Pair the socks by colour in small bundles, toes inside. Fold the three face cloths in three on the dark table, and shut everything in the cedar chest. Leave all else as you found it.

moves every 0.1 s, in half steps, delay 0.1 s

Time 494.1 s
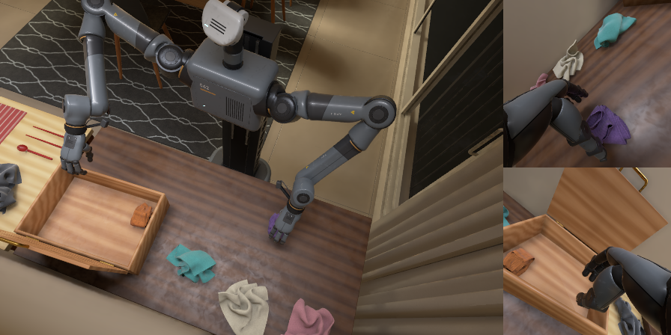C563 R371752380499600496471496404034t517522623i526572624m506572625r485572621e385679495 L550790339507599516545483588096t517513622i529394623m506393625r482393621e611678398

L501506506
L500510507497500501500
L500518510494500501500
L500522510493500503500
L500526510493500503500
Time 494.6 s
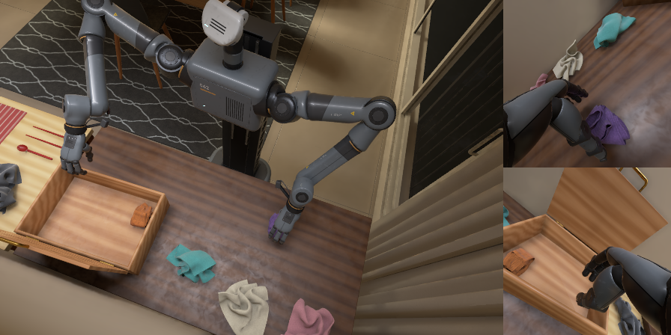C563 R371752380499600496471496405034t517522623i526572624m506572625r485572621e385679495 L550792340507599513545485588096t517513622i529394623m506393625r482393621e611679397

L500528510493500503500
L500530510492500504500
L500530510494500506500
L502528508495500504500
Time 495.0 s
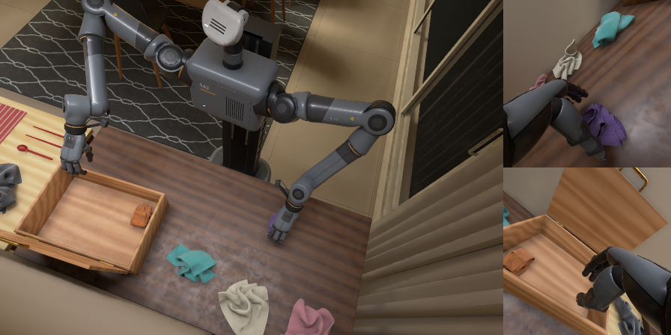C563 R371752380499600496471496405034t517522623i526572624m506572625r485572621e385679495 L549798341504600508545491589096t517513622i529394623m506393625r482393621e611683393

L502528508493500503500
L503528507492500504500
L503528507492500504500
L504526505492500504500
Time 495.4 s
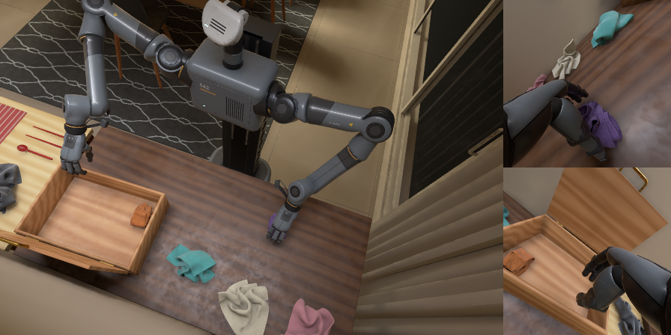C563 R371752380499600496471496405034t517522623i526572624m506572625r485572621e385679495 L549803342502600503545497589096t517513622i529394623m506393625r482393621e611687390

L503524507495500504500
L502518504496500502500
L502512504
L503506502497500501500
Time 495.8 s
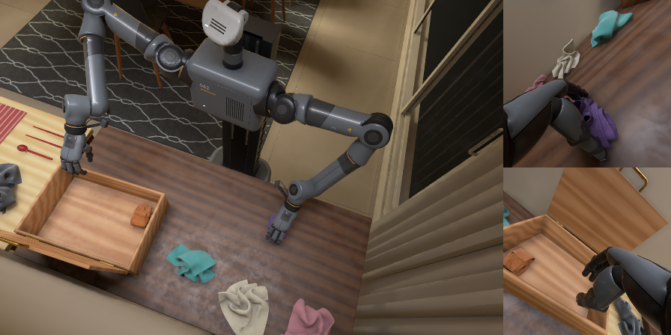C563 R371752380499600496471496404034t517522623i526572624m506572625r485572621e385679495 L549808342499600499545501589096t517513622i529394623m506393625r482393621e610689388

hold
L502502504
Lt500498501i500502501m500503500r500503500
Lt500496501i499506502m500501500r501508500
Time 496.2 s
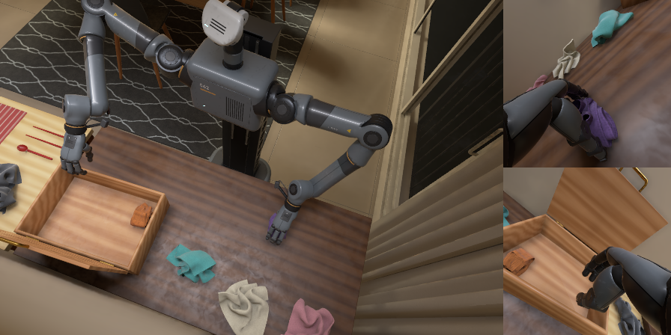C563 R371752380499600496471496404034t517522623i526572624m506572625r485572621e385679495 L549808342499600498546502589096t517513622i529394624m506393625r482393621e610690388

Lt500499500i500505501m500502500r500501500
Lt500496501r500502500
Lt500491502i500502500m500502500r500504500
Lt500487502i500504501m500504500r501506500
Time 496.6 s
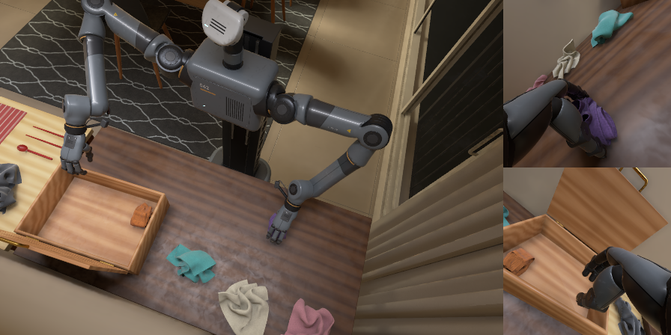C563 R371752380499600496471496404034t517522623i526572624m506572625r485572621e385679495 L549808342499600498546502589095t517510623i528400625m506395625r482397621e610690388

Lt500487502i500505501
Lt500481501i499510502m500506501r500502500
Lt501474499i499515501m500509500r500502500
Lt501474497i499515500m500509500r500502500
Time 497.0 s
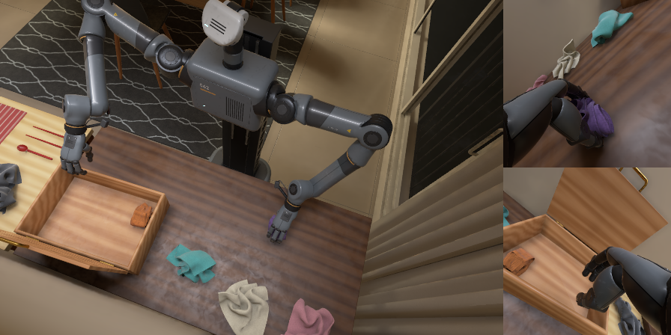C563 R371752380499600496471496404034t517522623i526572624m506572625r485572621e385679495 L549808342499600498546502589074t517493625i528406626m506400625r483403621e610690388

Lt501480496i499512499m500509500r500505500
Lt501484494i499513497m500515499r501507500
Lt500498498i500506498m500510499r500505500
Lt499519503i501492500m500499500r500501500
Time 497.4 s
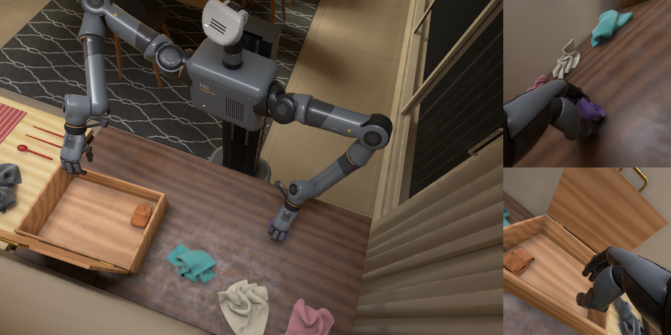C563 R371752380499600496471496405034t517522623i526572624m506572625r485572621e385679495 L549808342499600498546502589031t518466621i526424626m506413625r483408621e610690388

Lt498533503i502482500m500490500r500498500
Lt499529502i502484500
Lm500495500
hold
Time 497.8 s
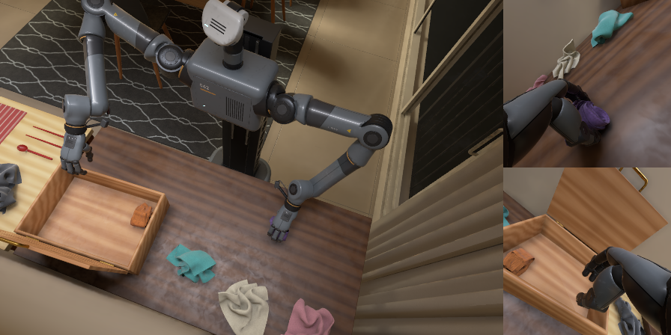C563 R371752380499600496471496405034t517522623i526572624m506572625r485572621e385679495 L549808342499600498546502589065t517492624i527411625m506410624r483409621e610690388

hold
Lt500498500i500503500m500503500r500502500
Lt500494500m500502500r500506500
Lt501481500i499510500m500506500
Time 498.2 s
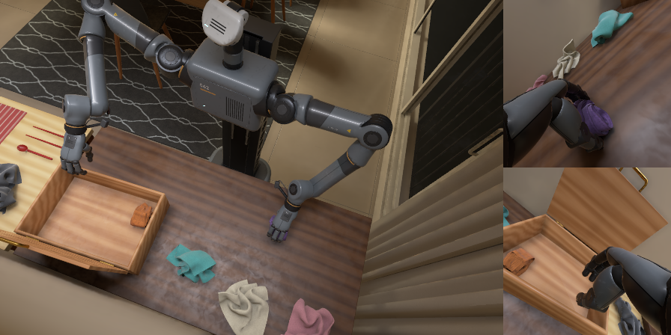C563 R371752380499600496471496405034t517522623i526572624m506572625r485572621e385679495 L549808342499600498546502589071t517498624i528410625m506410624r484409621e610690388

Lt501469497i499517499m500510499r500505500
Lt502470496i499518499m500511499r500505500
Lt501481496i499515498m500513499r501510500
Lt500494498m500510500r501511500
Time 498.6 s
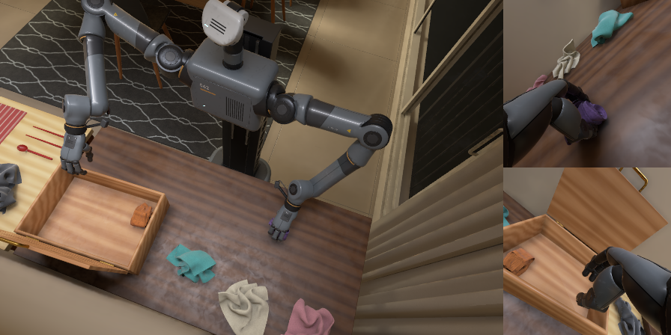C563 R371752380499600496471496405034t517522623i526572624m506572625r485572621e385679495 L549808342499600498546502589026t518467621i526428624m506420624r484417621e610690388

Lt499505501i500501500m500504500r501506500
Lt499516502i501492501m500495500r500497500
Lt499521503i501487502m500491501r499492500
Lt499519502i501488501m500492501
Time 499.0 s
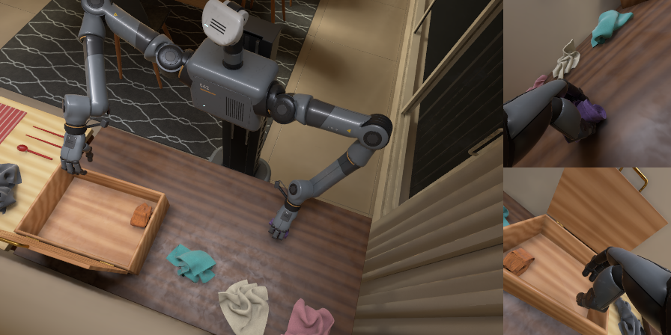C563 R371752380499600496471496405034t517522623i526572624m506572625r485572621e385679495 L549808342499600498546502589028t518472622i526429624m506425624r485424621e610690388

hold
Lt500504500
hold
Lt500497500i500502500m500503500r500503500
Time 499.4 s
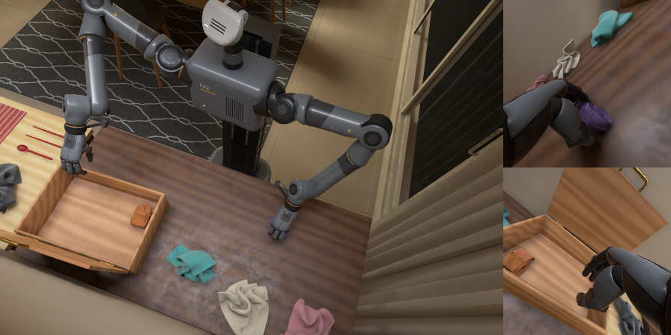C563 R371752380499600496471496404034t517522623i526572624m506572625r485572621e385679495 L549808342499600498546502589056t517489624i527417625m506417625r484417621e610690388

Lt500494500m500502500r500506500
Lt501484498i499508499m500504499
Lt502475495i499513498m500507498r500504500
Lt502474493i499515497m500510498r500504500
Lt501485496i499510498m500508499r501506500
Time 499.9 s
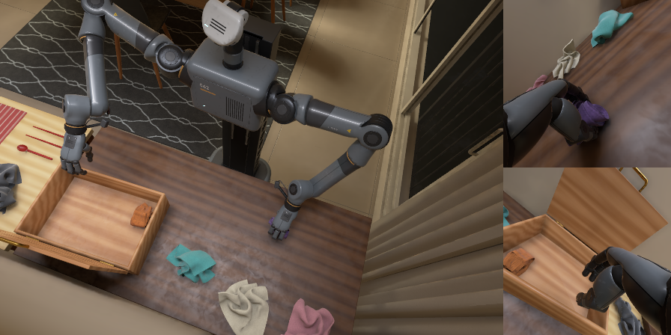C563 R371752380499600496471496405034t517522623i526572624m506572625r485572621e385679495 L549808342499600498546502589027t518469621i526428624m506424623r485423621e610690388

Lt500498500i500504500m500506500r501508500
Lt499504503i500501501m500503501r501507500
Lt500504502m500503501r500505500
Lt500503501r500504500
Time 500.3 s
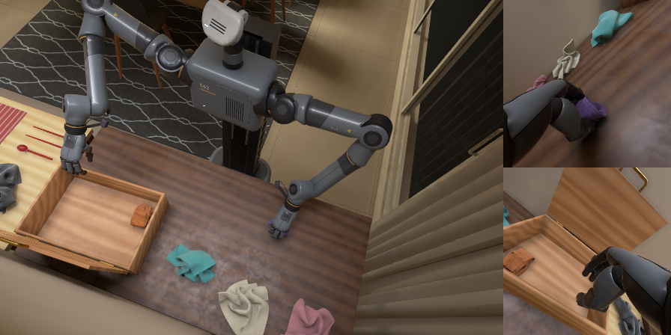C563 R371752380499600496471496405034t517522623i526572624m506572625r485572621e385679495 L549808342499600498546502589020t517467622i525432624m506430624r486432621e610690388

Lt500502501r500504500
Lt499502501i500500501
Lt499502501
Lm500501500
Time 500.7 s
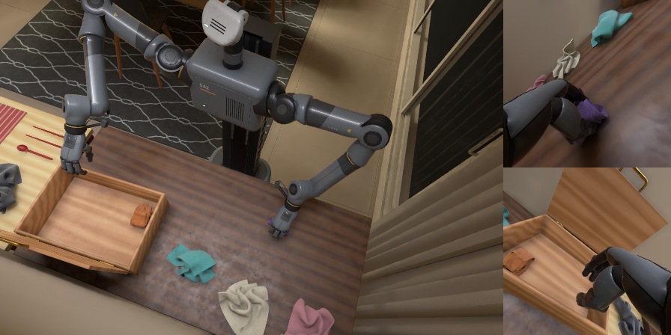C563 R371752380499600496471496405034t517522623i526572624m506572625r485572621e385679495 L549808342499600498546502589023t517471623i525432624m506431624r486436621e610690388

Lm500502500r500501499
Lr500502499
hold
Lr500501500
hold
L503502502
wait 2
L504490501504500498500
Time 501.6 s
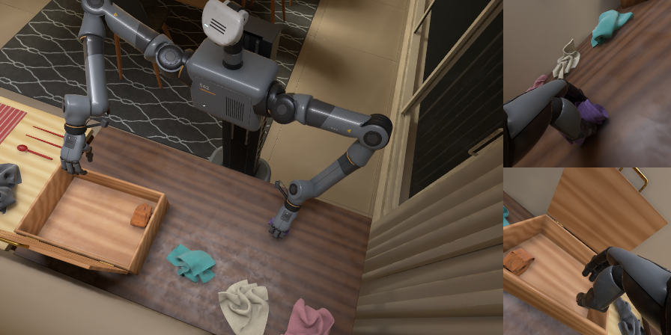C563 R371752380499600496471496404034t517522623i526572624m506572625r485572621e385679495 L549808342499600498546502589024t517472623i525432625m506432624r486437621e610690388

L503478499507500497500
L499466497508500496500
L498458496509500494500
L493454493509500494500
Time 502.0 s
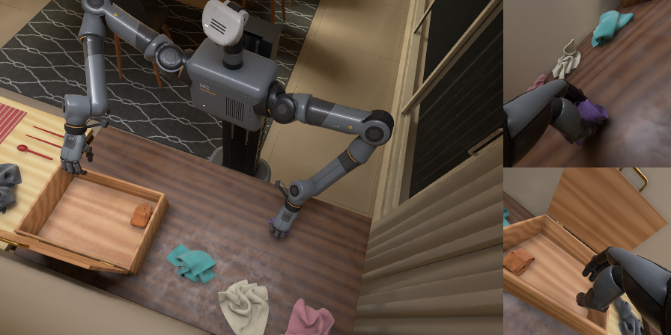C563 R371752380499600496471496405034t517522623i526572624m506572625r485572621e385679495 L549802341502600504545496589024t517472623i525432625m506432624r486437621e611685392

L486456493508500496500
L477458492508500496500
L467460488507498497500
L458462486505498496500
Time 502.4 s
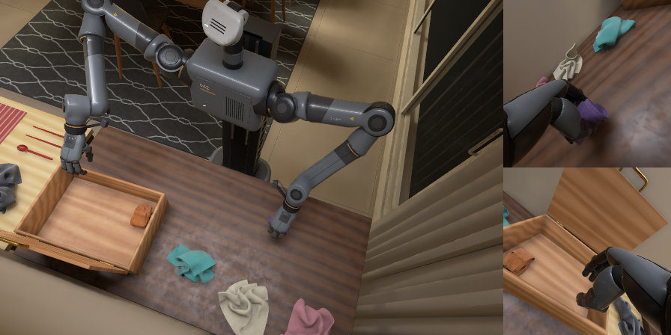C563 R371752380499600496471496405034t517522623i526572624m506572625r485572621e385679495 L544792339505599510545489589024t517472623i525432625m506433624r486437621e611681394

L451466486505498496500
L447472486504496498500
L450480485
L462486489
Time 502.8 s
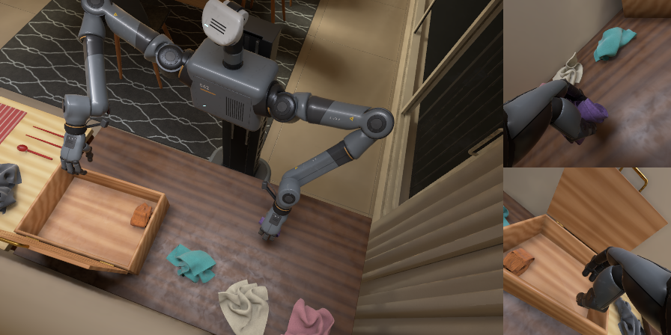C563 R371752380499600496471496405034t517522623i526572624m506572625r485572621e385679495 L535785336506599514543485589024t517472623i525432625m506433624r486437621e610683390

L475492495498498499500
L487496498
hold
L503502502500500500500
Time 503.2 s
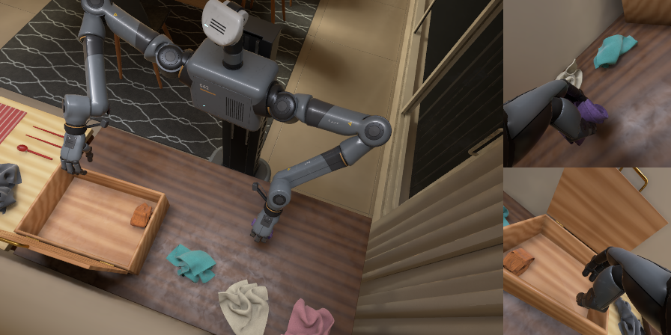C563 R371752380499600496471496405034t517522623i526572624m506572625r485572621e385679495 L528783333507599514542485589024t517472623i525432625m506433624r486437621e608686385

hold
hold
L488498504
L473490504
